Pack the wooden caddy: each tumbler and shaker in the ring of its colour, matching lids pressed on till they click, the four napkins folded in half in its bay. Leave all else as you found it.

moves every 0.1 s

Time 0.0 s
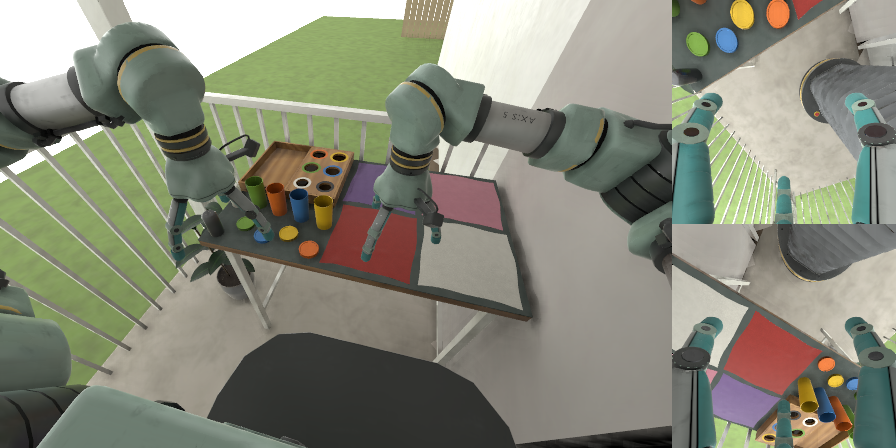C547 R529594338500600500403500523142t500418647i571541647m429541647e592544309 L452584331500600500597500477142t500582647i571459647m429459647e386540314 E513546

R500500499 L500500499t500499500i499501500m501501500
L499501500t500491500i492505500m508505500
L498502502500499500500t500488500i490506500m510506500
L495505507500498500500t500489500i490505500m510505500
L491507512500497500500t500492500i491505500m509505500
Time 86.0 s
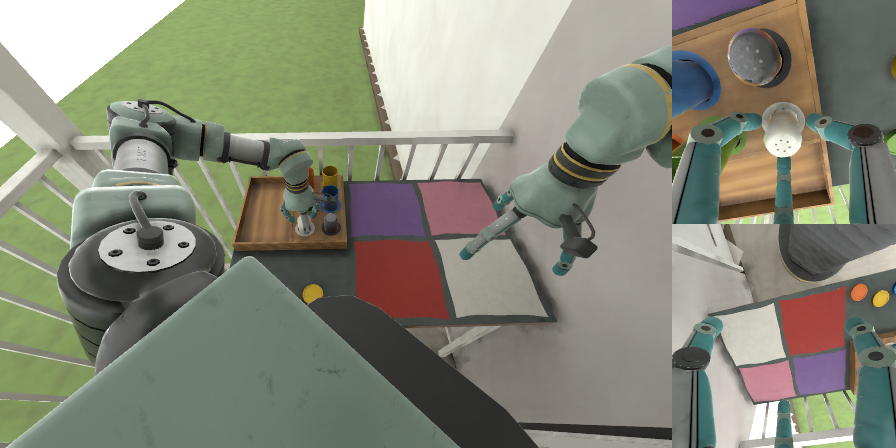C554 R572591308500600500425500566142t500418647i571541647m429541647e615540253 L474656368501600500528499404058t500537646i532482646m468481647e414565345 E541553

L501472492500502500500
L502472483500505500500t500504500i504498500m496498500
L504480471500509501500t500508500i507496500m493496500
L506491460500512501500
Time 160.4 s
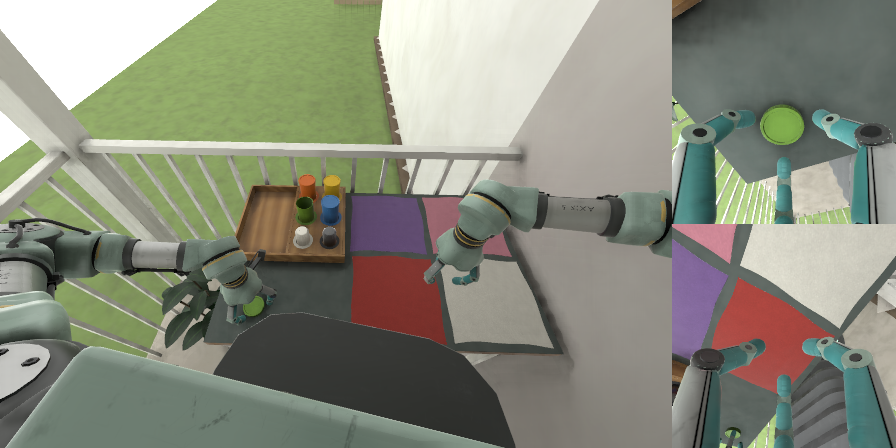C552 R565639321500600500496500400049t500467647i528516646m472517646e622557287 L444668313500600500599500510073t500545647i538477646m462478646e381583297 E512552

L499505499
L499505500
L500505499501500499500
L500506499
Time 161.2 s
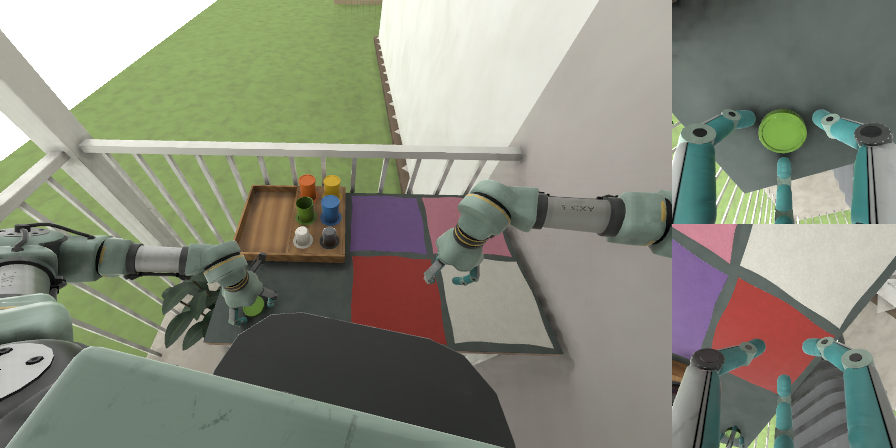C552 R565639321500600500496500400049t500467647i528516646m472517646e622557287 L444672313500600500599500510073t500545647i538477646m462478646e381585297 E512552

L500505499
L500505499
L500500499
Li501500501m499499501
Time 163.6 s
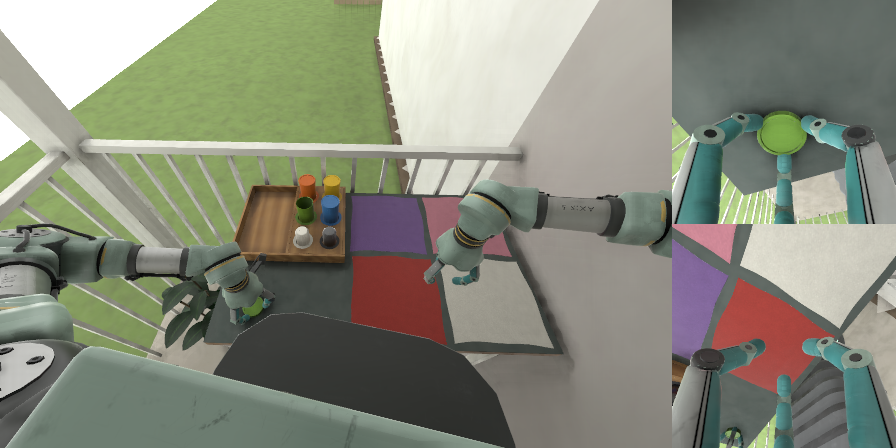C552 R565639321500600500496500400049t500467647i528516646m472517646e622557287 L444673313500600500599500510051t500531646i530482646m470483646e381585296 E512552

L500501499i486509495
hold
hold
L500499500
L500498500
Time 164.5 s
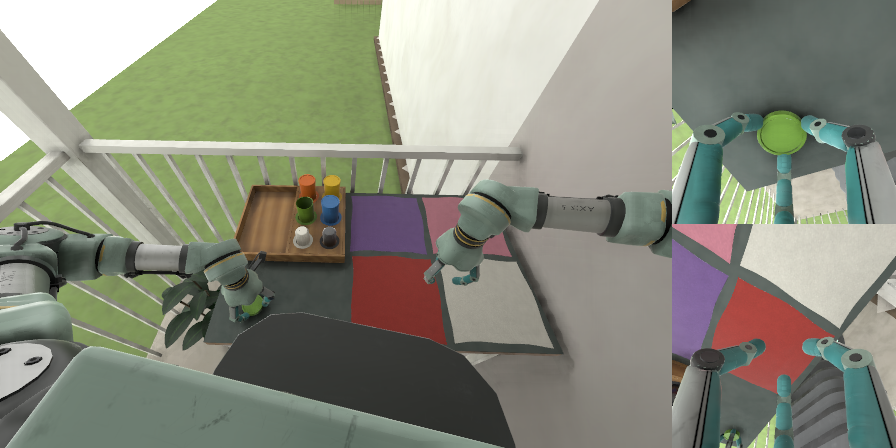C552 R565639321500600500496500400049t500467647i528516646m472517646e622557287 L443671314500600500600500510050t500531646i530482646m470483646e381584297 E512552

L500491501
L500492501
L500494501
L500496500
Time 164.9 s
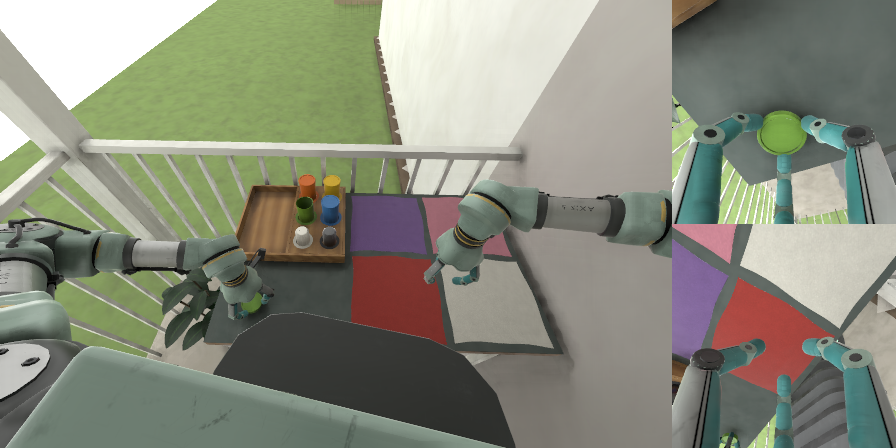C552 R565639321500600500496500400049t500467647i528516646m472517646e622557287 L444668314500600500600500509050t500531646i530482646m470483646e381583297 E512552

hold
L500499499
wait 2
L501498501500499500500
L502495504500498500500
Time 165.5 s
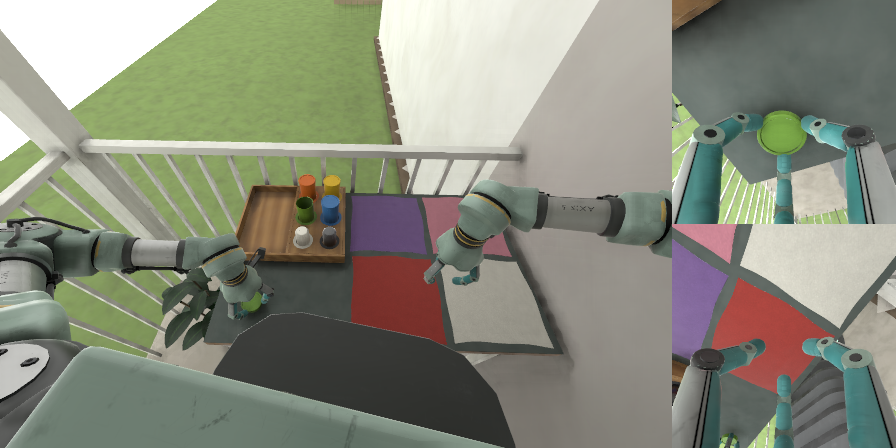C552 R565639321500600500496500400049t500467647i528516646m472517646e622557287 L444667314500600500600500510050t500531646i530482646m470483646e381583297 E512552

L504490509500496500500
L507486513500494500500
L510480519500491500500
L511476523500489500500
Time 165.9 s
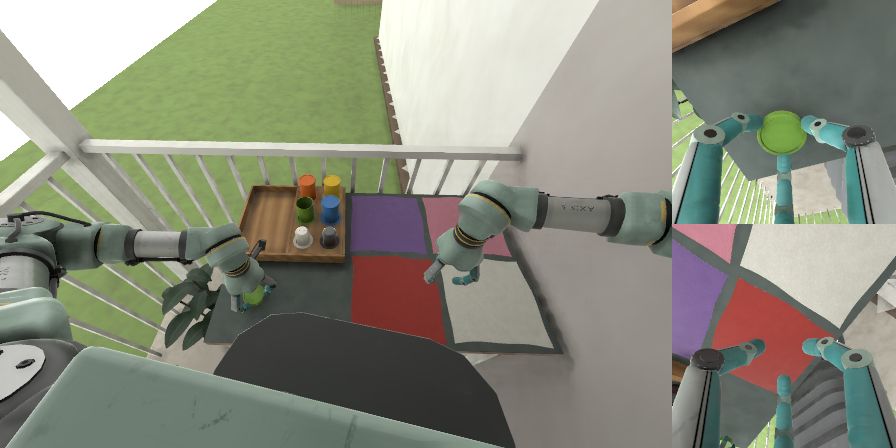C552 R565639321500600500496500400049t500467647i528516646m472517646e622557287 L445664318500600500599500515050t500531646i530482646m470483646e382581300 E512552

L512473527500488500500
L512472528500487500500i487510495m514507495
L513472528500487500500
L513471528500487500500
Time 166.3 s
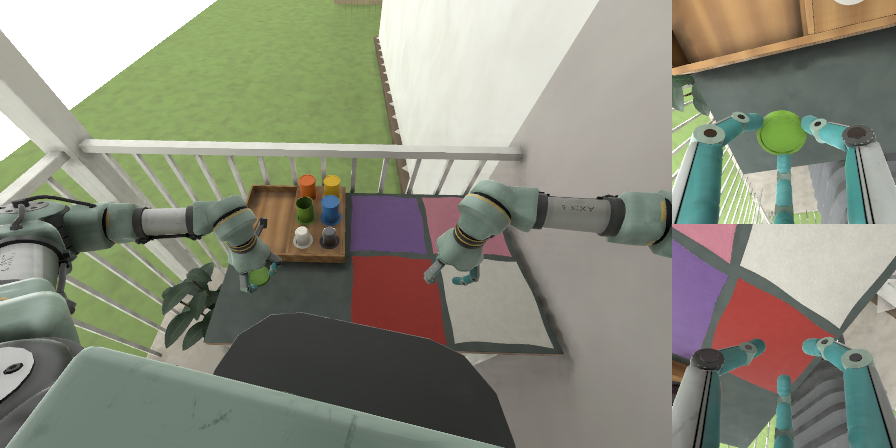C552 R565639321500600500496500400049t500467647i528516646m472517646e622557287 L450653329500600500595500531050t500531646i531483646m471483646e386579305 E512552

L514472529500487500500
L514474530500487500500
L515477531500487500500i485508495m513507496
L515480533501488500500
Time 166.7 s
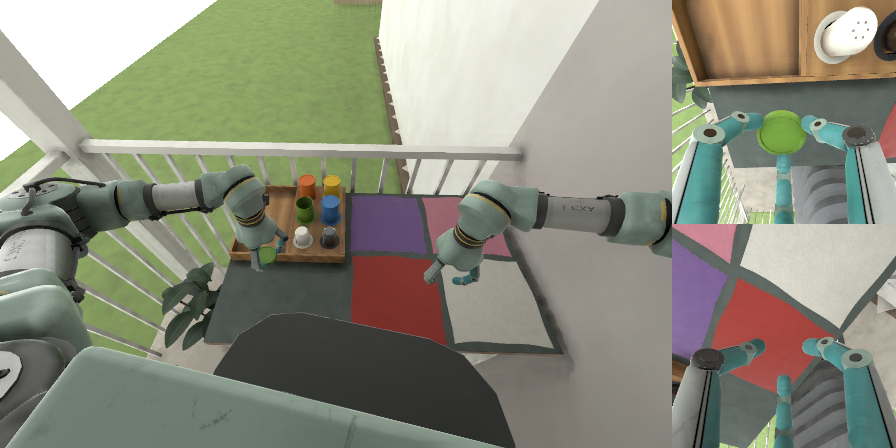C552 R565639321500600500496500400049t500467647i528516646m472517646e622557287 L454644339500600500589500545050t500531646i531483646m471483646e391576311 E512552

L516484535501489500500
L516488536500490500500
L517492538500491500500
L518495538500492500500
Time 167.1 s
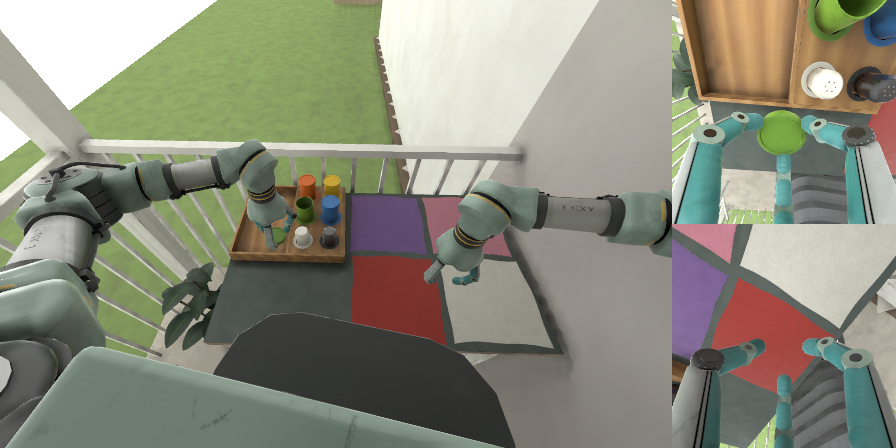C552 R565639321500600500496500400049t500467647i528516646m472517646e622557287 L460640352500600499583500556050t500531646i530483646m471483646e399574318 E512552

L518498538501492500500
L518500538501492500500
L517500538501492500500
L517501538501493500500
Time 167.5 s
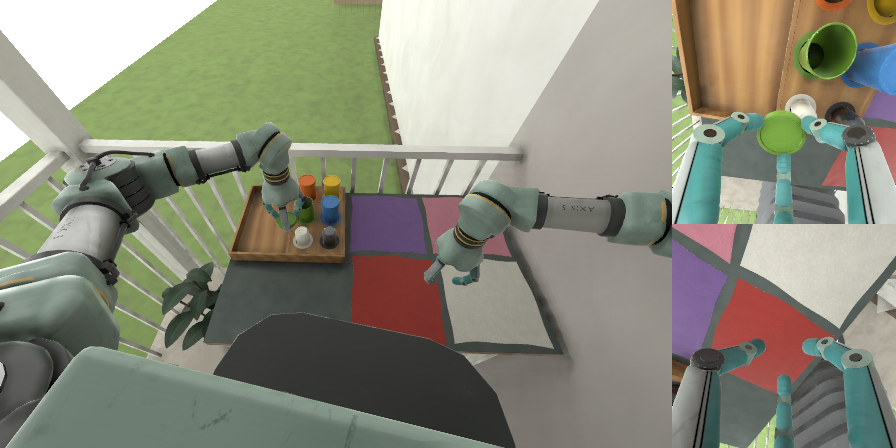C552 R565639321500600500496500400049t500467647i528516646m472517646e622557287 L466639366500600499577500564050t500531646i530483646m471483646e410574324 E512552

L517500538501493500500
L517501537501493500500
L517501537501493500500
L516502535501493500500
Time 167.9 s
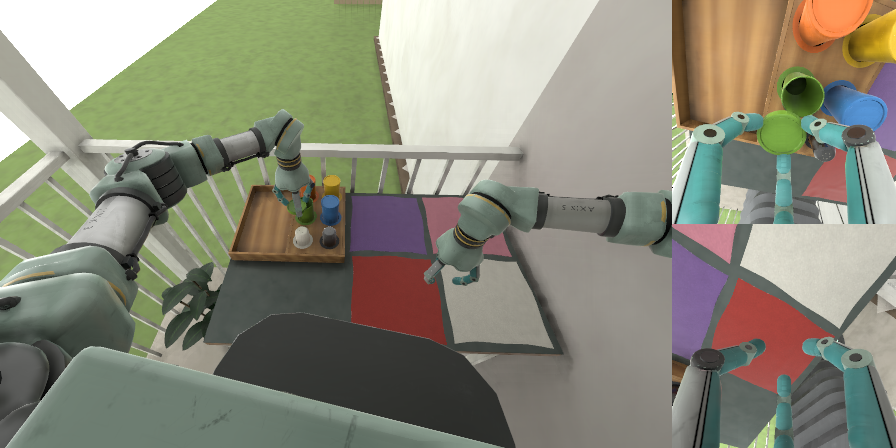C552 R565639321500600500496500400049t500467647i528516646m472517646e622557287 L472640379500600500571500571050t500531646i530483646m471483646e422573330 E512552

L513505529501494500500t500489496m513508496
L509510520
L505511510500497500500
L502510504
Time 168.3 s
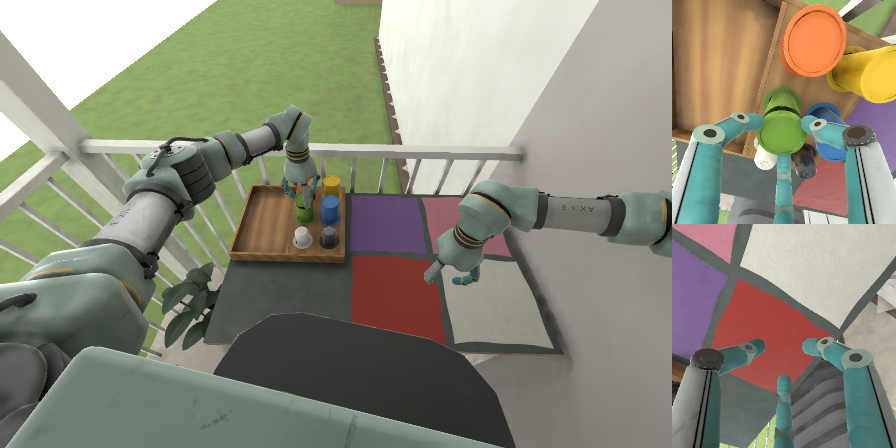C552 R564639320500600500493500400049t500467647i528516646m472517646e619557283 L477642389500600500569500572050t500530646i530482646m471483646e433573335 E512552

hold
L500503499501500500500
hold
hold
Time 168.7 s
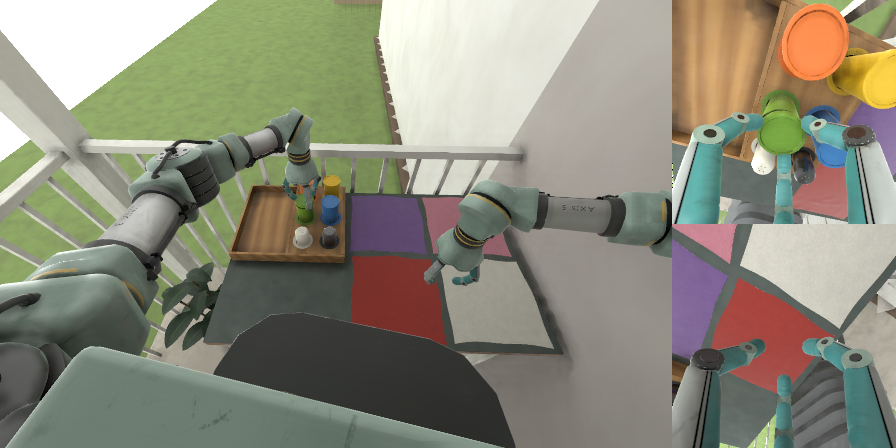C552 R564639320500600500493500400049t500467647i528516646m472517646e619557283 L477644390500600500569500572050t500530646i530482646m471483646e434574335 E512552

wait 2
L499500499
hold
L498500499
L497501499
hold
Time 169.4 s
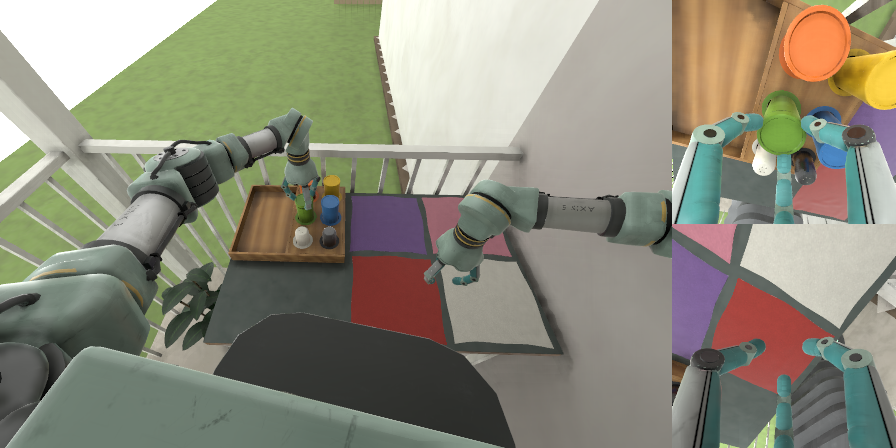C552 R565639321500600500496500400049t500467647i528516646m472517646e621557287 L475644388500600500566500575050t500530646i530482646m471483646e434575332 E512552

L499502498
L499502498
L500503499
L499503499
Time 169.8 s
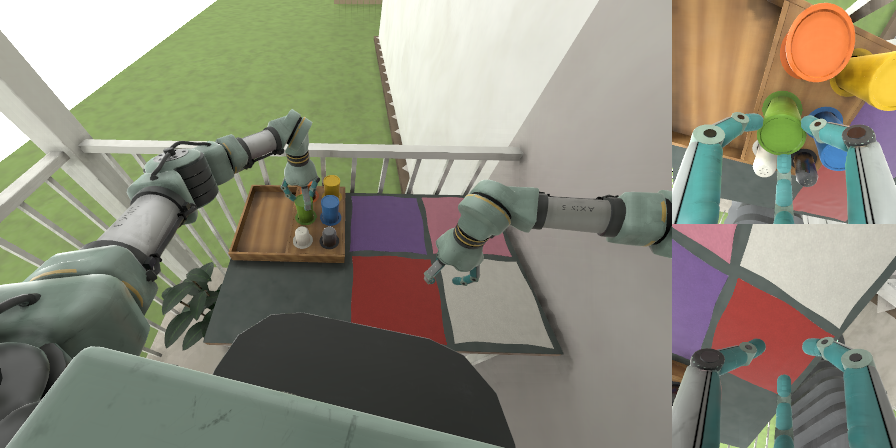C552 R565639321500600500496500400049t500467647i528516646m472517646e621557287 L475645388500600500566500575050t500530646i530482646m470483646e433575332 E512552

L500503499
hold
L500504499
L500500499
hold
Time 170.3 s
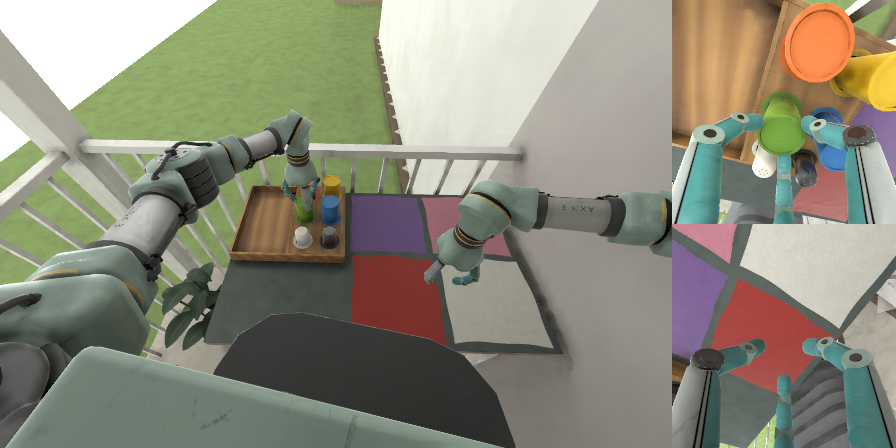C552 R565639321500600500496500400049t500467647i528516646m472517646e621557287 L475645388500600500566500575050t500530646i530482646m470483646e434575332 E512552

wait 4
Lt500486495i482511494m518510493
Lt500478491i473517487m527516487
L500500498t500477490i471518486m529517486
L500501498t500477490
L499502498i470518486
hold
L499503499
L500504499
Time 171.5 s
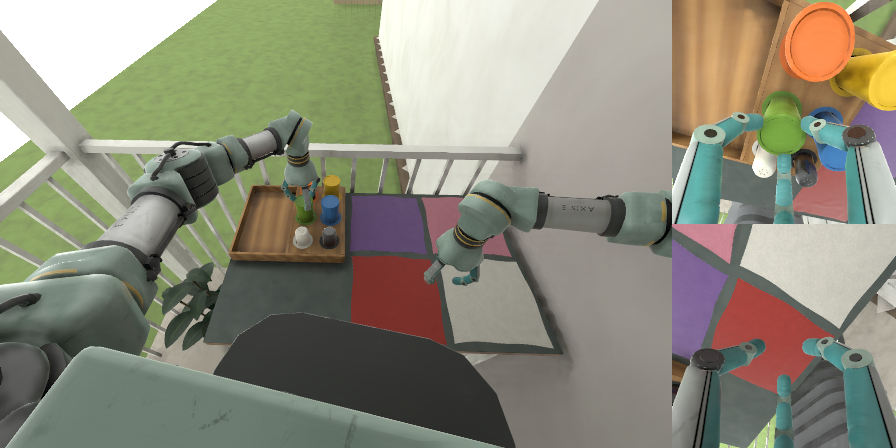C552 R565639321500600500496500400049t500467647i528516646m472517646e621557287 L475645388500600500566500575049t500530646i530483646m471484646e433575332 E512552

hold
L500505498
L499506498
hold
L499507498
hold
L499508498
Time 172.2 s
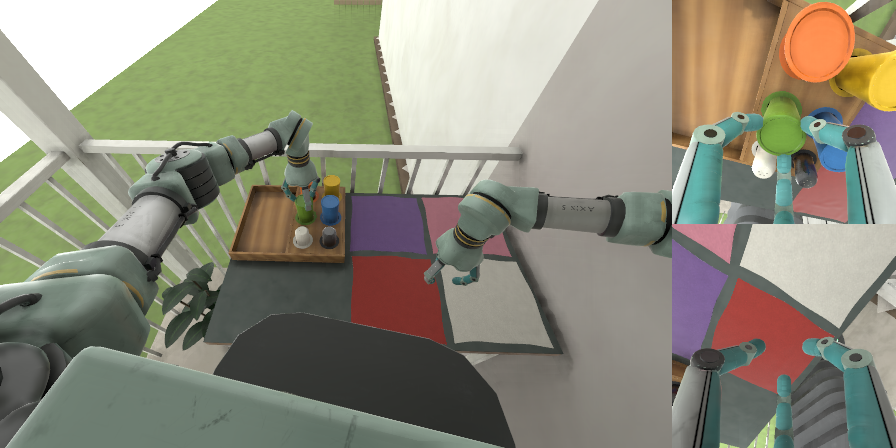C552 R565639321500600500496500400049t500467647i528516646m472517646e621557287 L475645388500600501566500575049t500530646i530483646m471484646e434576332 E512552

L499508498
L499509498
hold
L499510498
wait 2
L499509498
L499507498
L499505498
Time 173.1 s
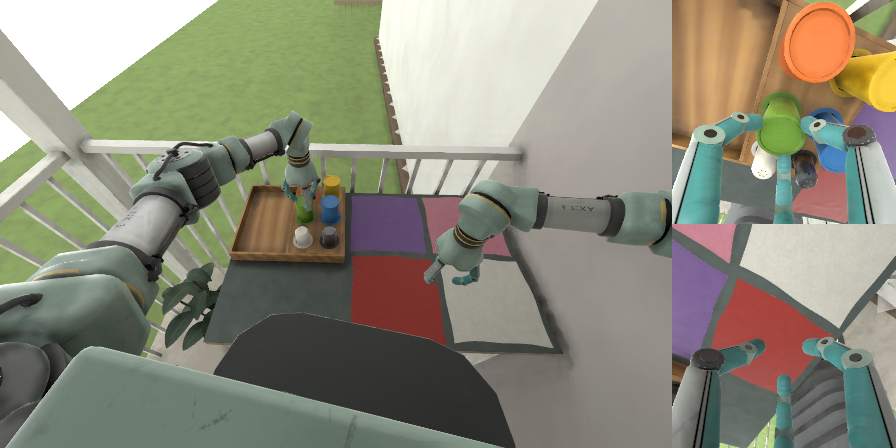C552 R565639322500600500496500400049t500467647i528516646m472517646e621557287 L475645389500600501566500575049t500529646i530482646m471483646e434576332 E512552

L499503498
L499501498
L499499498
L499497498
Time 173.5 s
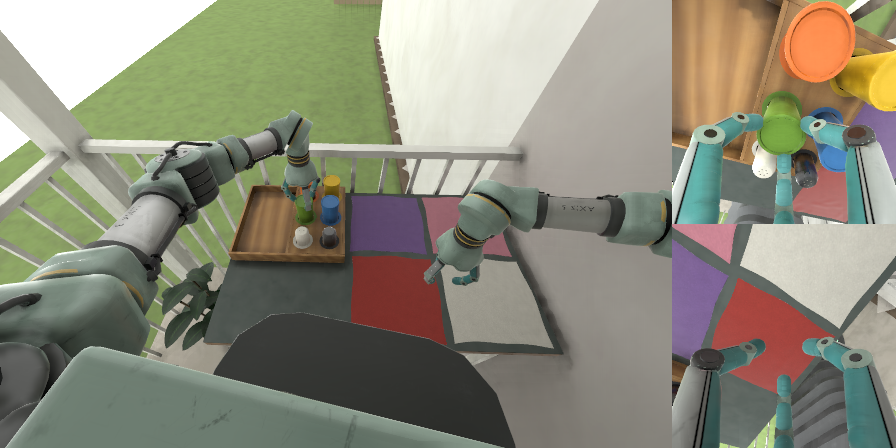C551 R564637325500600500495500400049t500467647i528516646m472517646e620556290 L475644392500600500567500574049t500530646i530482646m471483646e433574336 E512552

L499496498
L500495499500500500500
L500495499
hold
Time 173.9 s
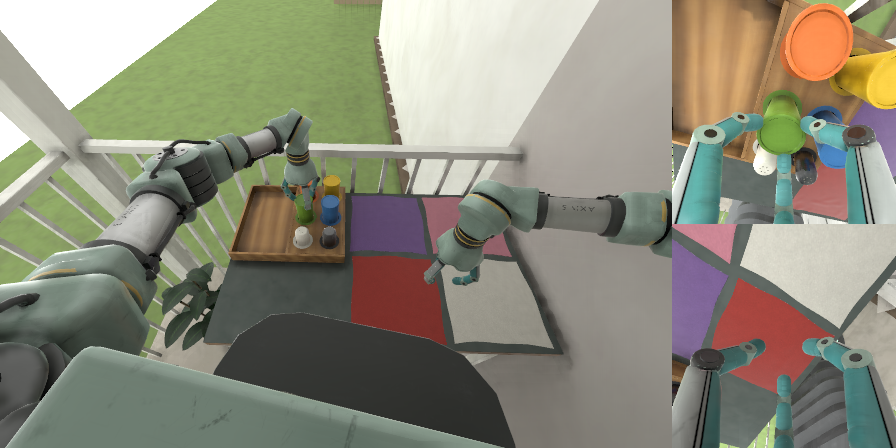C552 R565639321500600500496500400049t500467647i528516646m472517646e622557287 L475644388500600500566500575049t500530646i530482646m471483646e433575332 E512552

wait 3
L500501499
L500502499
L500503499
L500503499
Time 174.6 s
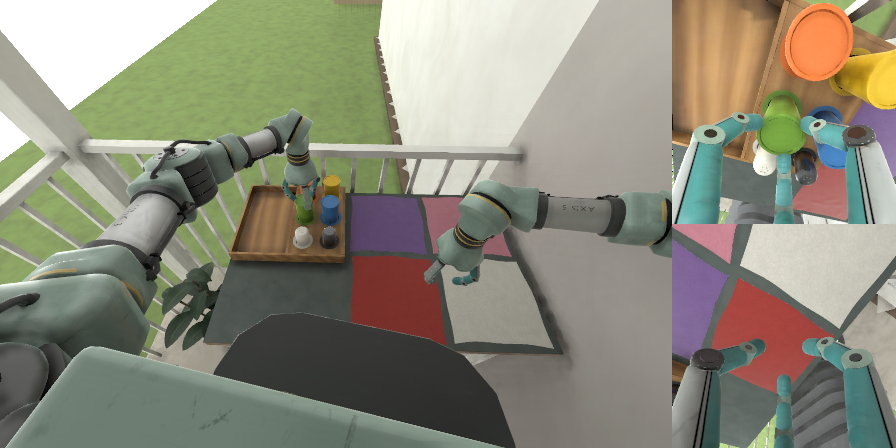C552 R565639321500600500496500400049t500467647i528516646m472517646e622557287 L475644388500600500566500575049t500530646i530482646m471483646e434575332 E512552

L499503499
hold
L500502499
hold
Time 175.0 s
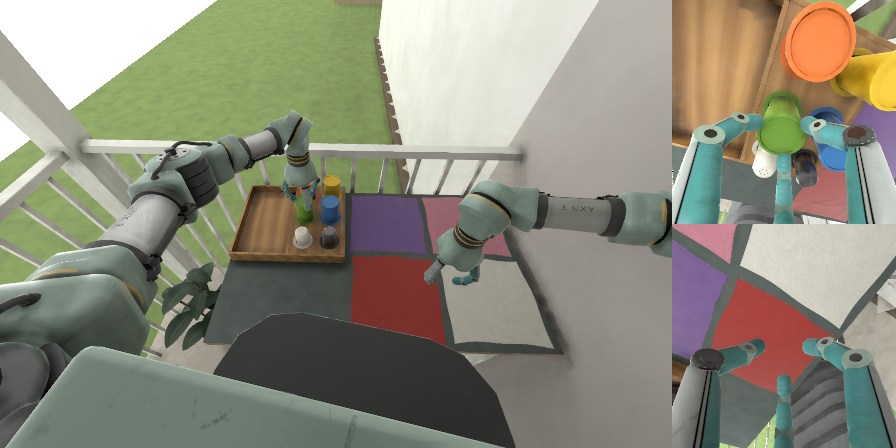C552 R564639320500600500493500400049t500467647i528516646m472517646e619557283 L477645390500600500569500572049t500530646i530482646m471483646e434575335 E512552

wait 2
Lt500483493i477514490m522513490
Lt500494498i492505498m508505498
Lt500501500i501500500m499500500
Lt500502500i502499500m498499500
Lt500503500i502498500m498498500
Lt500504500i503498500m497498500
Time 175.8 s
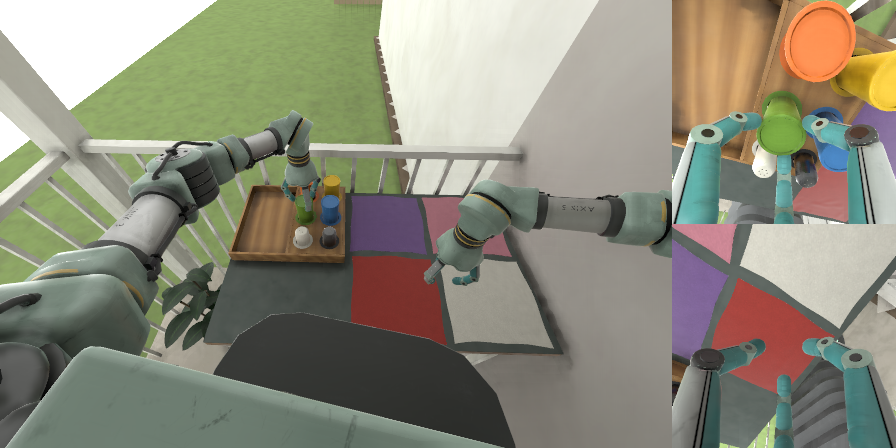C552 R565639321500600500496500400049t500467647i528516646m472517646e621557287 L475645388500600500566500575055t500532646i532481646m469482646e434575332 E512552

Lt500511500i508496500m492495500
Li506497500m494497500
Li503498500
Lt500503501
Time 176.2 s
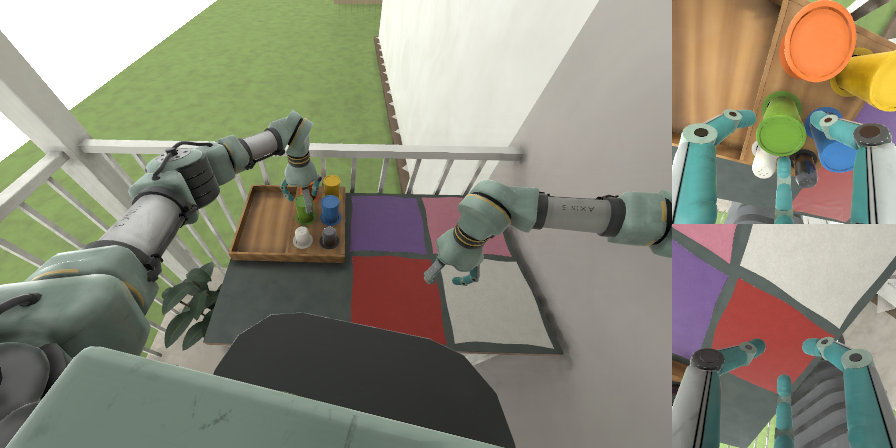C552 R564639320500600500493500400049t500467647i528516646m472517646e619557283 L477645390500600500569500572070t500542646i538478646m463479646e434575335 E512552

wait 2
R500501499 L499496498
R500502499 L499491498
R500504499 L500481497
R499505499 L503475495
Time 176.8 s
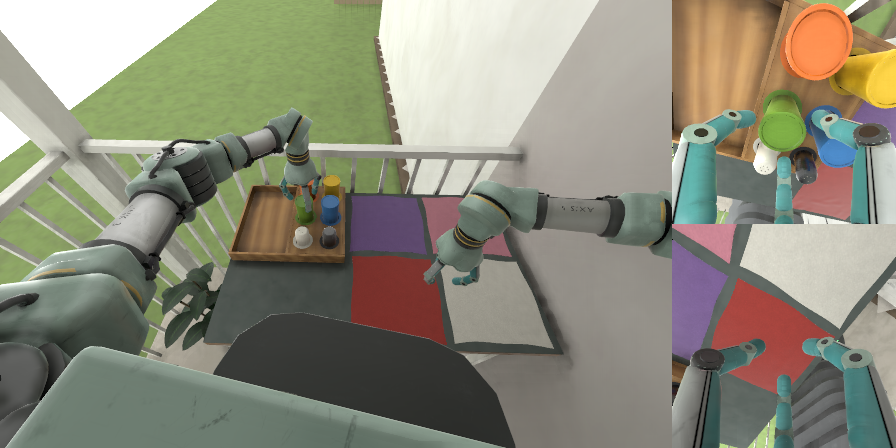C552 R564639320500600500493500400049t500467647i528516646m472517646e619557283 L477643389500600500569500572072t500544647i538478646m462479646e433574335 E512552

R499508499 L511478483500496500500
R499510499 L520487471500491500500t500495500i497503500m503502500
R499513499 L527495460500487500500t500489500i491506500m509505500
R499514499 L531500455500486500500t500493499i492505499m508504499
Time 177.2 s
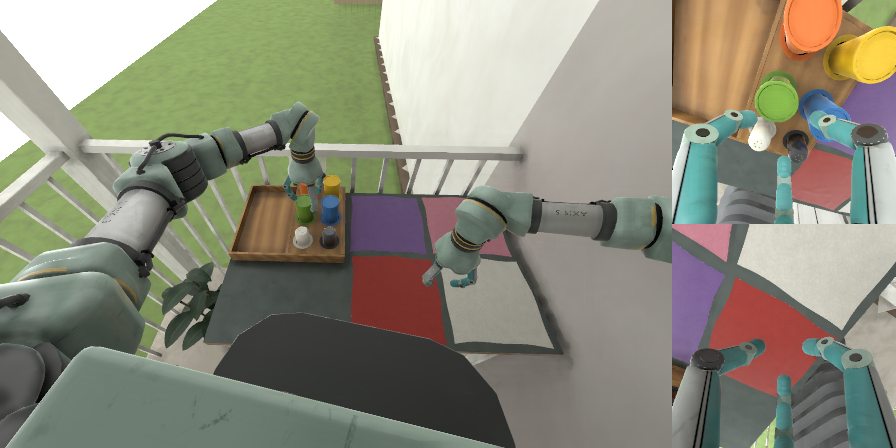C552 R564642320500600500492500400049t500467647i528516646m472517646e619559283 L482637381500600500563500578065t500540647i535480647m465480646e429572335 E512552

R499516499 L532502453499486500500t500497500i498501500m502501500
R499519499 L532503452499486500500t500498500i498501500m502501500
R498521499 L532503452499486500500t500488497i487507496m512507496e509517497
R498523499 L532503452500485500500t500497500i498501500m502501500
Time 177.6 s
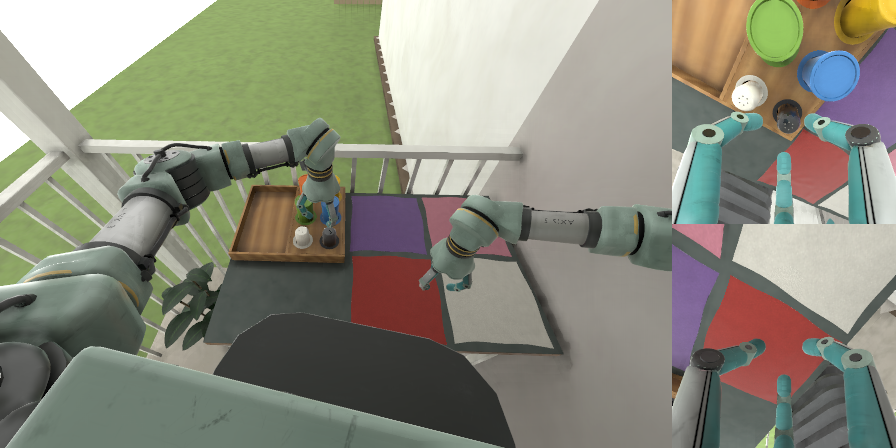C552 R564649321500600500496500400049t500467647i528516646m472517646e620564287 L492638364500600500545500589050t500533646i529483646m471483646e430576331 E512552

R499524499 L532505452500485500500t500493498i492505498m508504498e515515498
R499525499 L532507453500484500500t500504501i504498502m496498502e516511499
R499525499 L531513454500485500500t500503501e520509500
R499525499 L530518455499487500500e522511499
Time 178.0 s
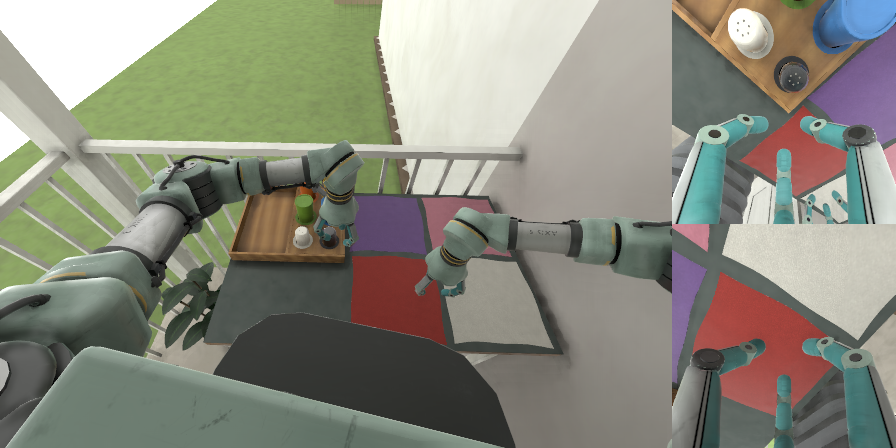C552 R564657321500600500496500400049t500467647i528516646m472517646e618569288 L503640348500600501528500596045t500531646i526485646m474485646e435581330 E512552

R499523499 L528525457499489500500e523513498
R499521499 L526530459500489500500e523516496
R499518499 L525534461500490500500e524519494
R499516499 L524536463500490500500e524519493
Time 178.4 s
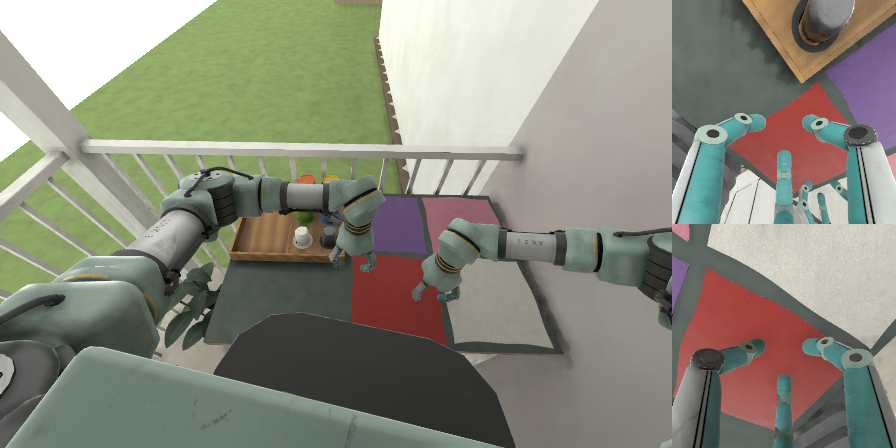C551 R563663325500600500495500400049t500467647i528516646m472517646e615573291 L512648338499600500516500599049t500532647i528484646m472484646e443584334 E512552

R499514499 L522539467500491499500e524517493
R499513499 L518541472500491499500e521519491
R500510499 L512539480
R500508499 L506535488
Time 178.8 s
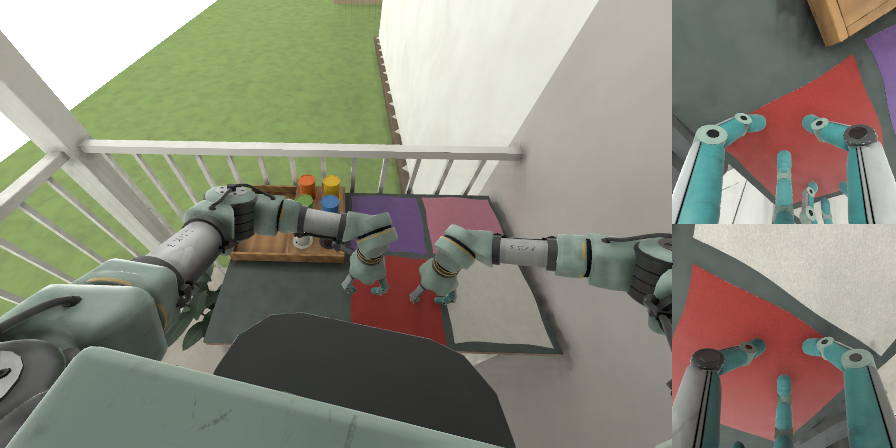C552 R564670321500600500496500400049t500467647i528516646m472517646e615577288 L520664324500600500505500600049t500532647i528484646m472484646e451593326 E512552

R500505500 L502526495e506510494
L500518498e505503498
R499501500
R499501499 L499504499
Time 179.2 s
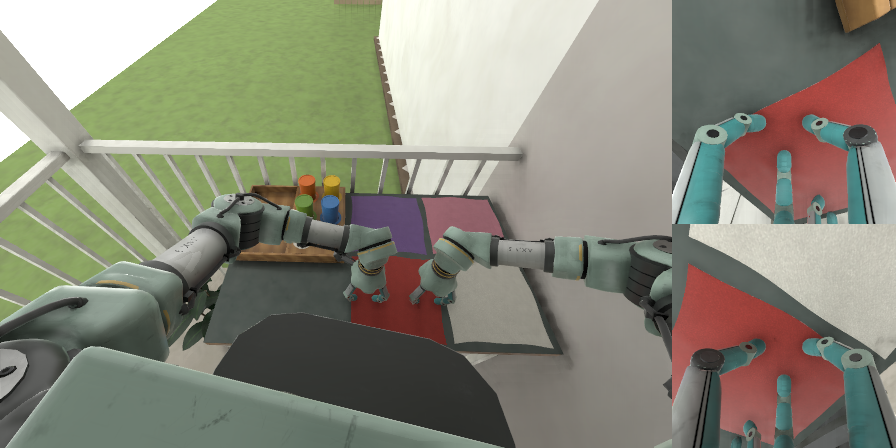C552 R564671321500600500496500400049t500467647i528516646m472517646e615578288 L520671323500600500505500600049t500532647i528484646m472484646e453595325 E512552

hold
hold
hold
R500501499 L500501500
R500503499 L500503500
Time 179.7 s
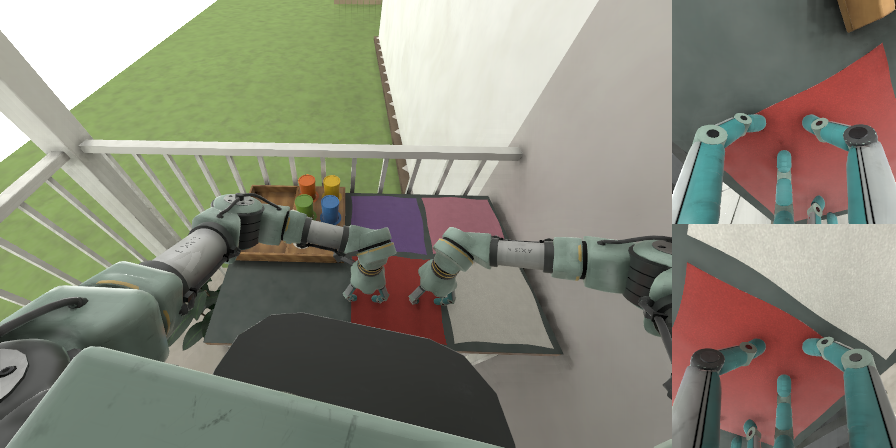C552 R564671321500600500496500400049t500467647i528516646m472517646e615578288 L520671323500600500504500600049t500532647i528484646m472484646e452595325 E512552

R500505499 L500505499
R499506499 L500506499
R499506499 L499506499
R499505500 L499505499
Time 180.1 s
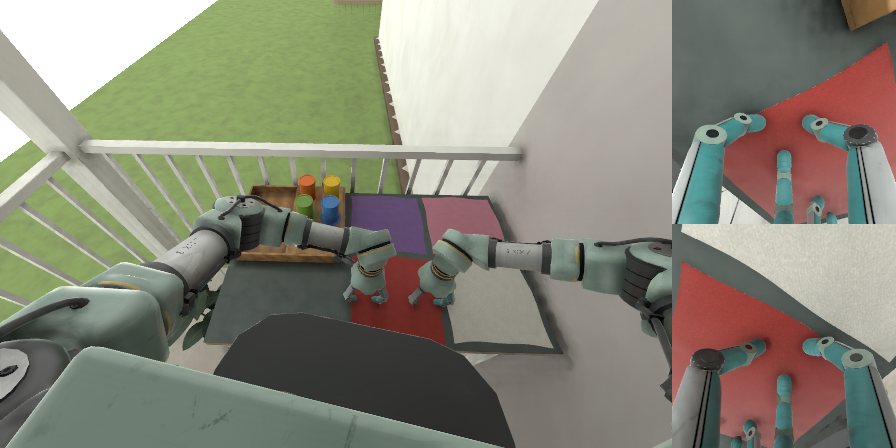C552 R564673321500600500496500400049t500468647i529516646m472517646e615579288 L521673323500600500504500600049t500532646i528484646m472484646e453596325 E512552

Lt500501500
R500504499t500499500 L499504500
R500503499i500500501 L499503500i501499501m499499501
Rm499499501 L499502500
hold
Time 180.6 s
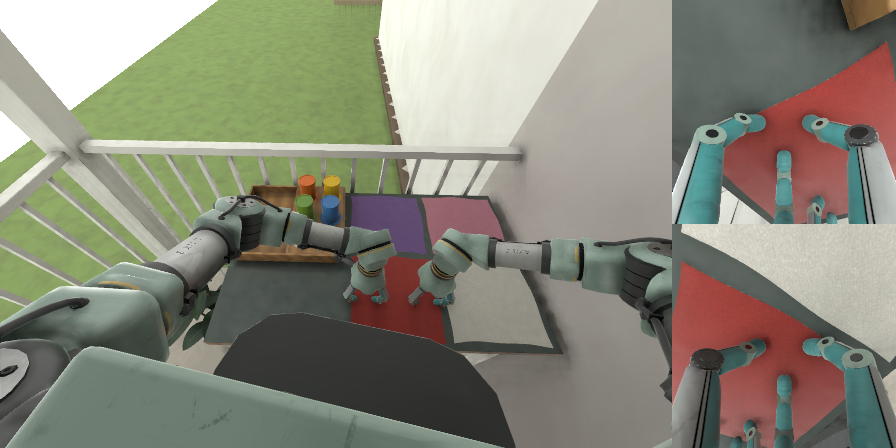C552 R564673322500600500496500400050t500468646i529517646m472517646e614579288 L521673323500600500505500600049t500532646i528484646m472484646e453596325 E512552

hold
Rt500501501i498499501m501499501
R499502499t500508498i491495497m509494497 L500503499t500493498i491505497m509505497
Rt500516494i480489492m520488492 Lt500485495i481511492m519511492
R498502500t500525489i469482483m530482483 L501502499t500477491i471517485m529517485
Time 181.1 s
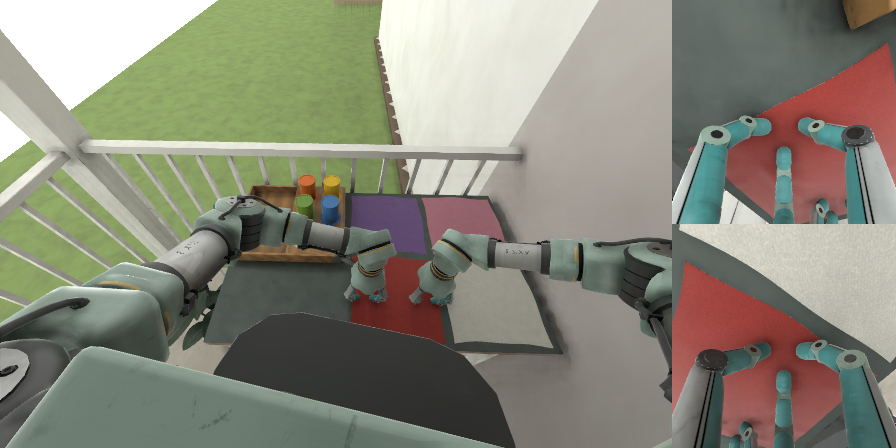C552 R564673321500600500496500400033t500474645i521512644m479512644e614579288 L521673323500600500505500600035t500527645i522487644m479488644e453596325 E512552

R498501500t500522490i473485485m526485485 Lt500477490i473516484m528516484
R498501499t500490505i512507507m488507507 L501500499t500484494i483510491m517510491
R498502499t500486509i516511511m484511511 L501501499t500515508i514490510m486490510
R498503499t500487507i515510509 L501503499t500515508i516489510m484488510
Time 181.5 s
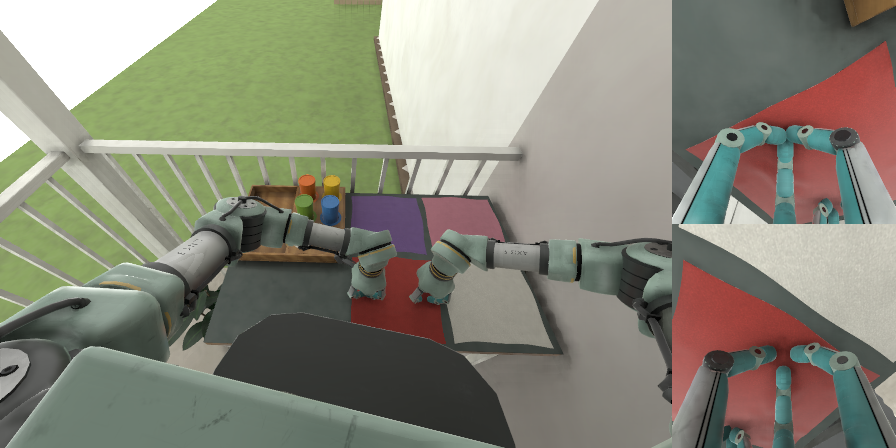C552 R563673322500600500496500400021t500481644i516509644m484509644e614580288 L521674323500600500505500600008t500515643i510495641m491496641e453597324 E512552

R498504499t500494503i505503503m495503503 L501503499t500512506i513491508m486490508
R498505499t500496502i504502502m496503502 L501504500t500506503
R498504499t500465505i493496498m507496498 Lt500537505i494503498m506503498
R497503499t500492498i463479486m536479486 L501504500t500531505i480511491m520512491
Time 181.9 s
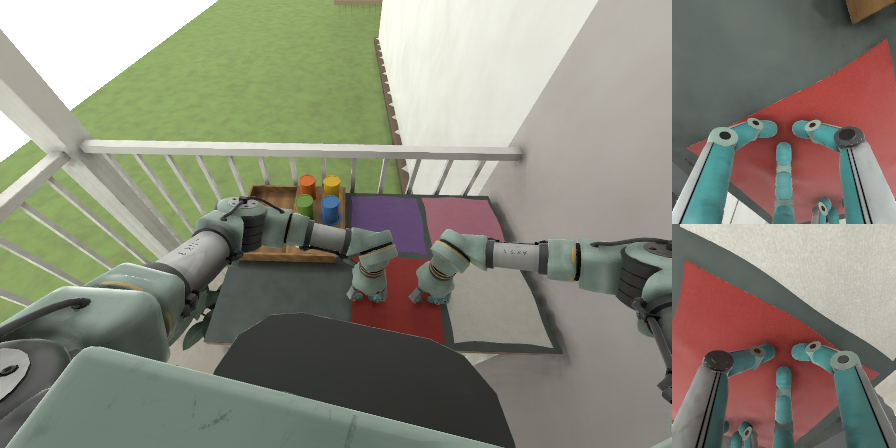C552 R563673322500600500496500400023t500480645i517509645m484509645e614580289 L522673323500600500504500600021t500520644i516491644m485491644e454597325 E512552

Rt500502495i456475477m543475477 L502503501t500501497i458524479m541524479
R498504502t500512492i462478475m538478475 L501504504t500489493i461522477m539523477
R498502502t500512495i465486473m535487473 L501503503t500489495i468515482m531515482
R498502501t500491507i507511503m495510503 Lt500501504i510484503m490484503
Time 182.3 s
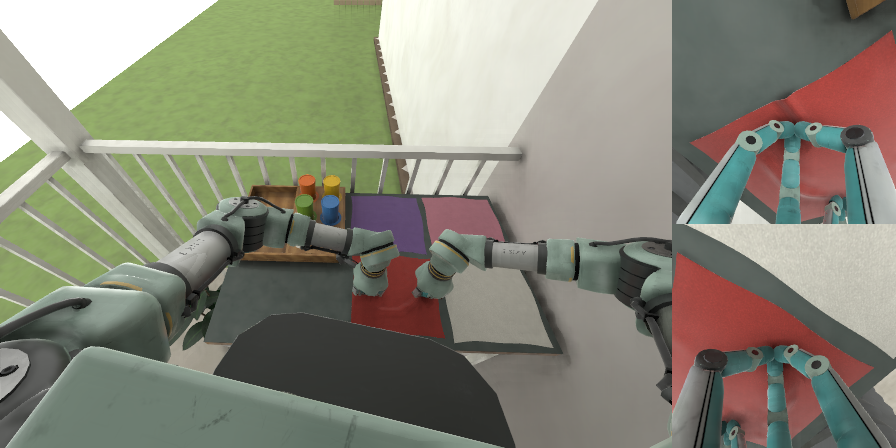C552 R562673322500600500496500400011t500479641i505492645m495490645e614580289 L522673323500600500505500600012t500522641i505509645m496509645e455597325 E512552

R498502501t500493506i510517502m491517502 L501502501t500499506m491483502
Rt500502505i508516502m492517502 Lt500497505
R498502498t500502501m497510501 L501503498t500500502m498494502
R498503497t500503501m503501501 Lt500497501m503501501
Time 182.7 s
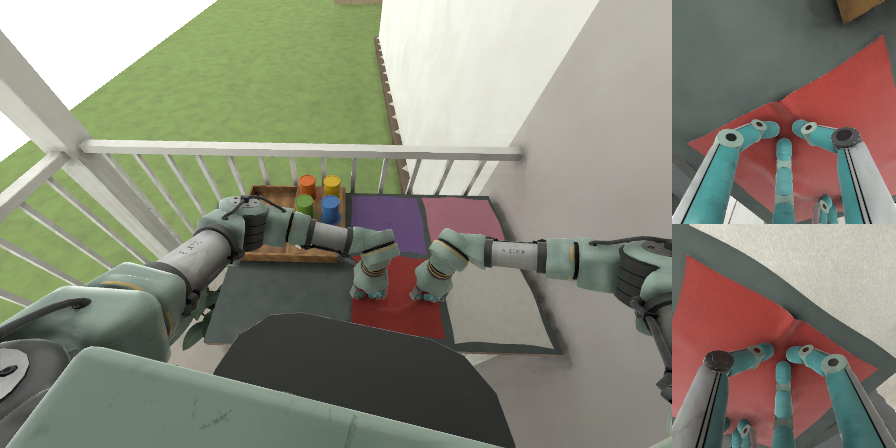C552 R562673322500600501496501400015t500478646i511506646m490505646e613580289 L523673324500600501504499600016t500520646i513493646m489494646e455596324 E512552

Rt500505500m504499500 L501503496t500502501m503502501
Rm504499500 L500503497m504502501
R500503497t500505500i501502500m504498500 Lm504502500
Rt500500499m504498500 L499503498t500501500m505502500
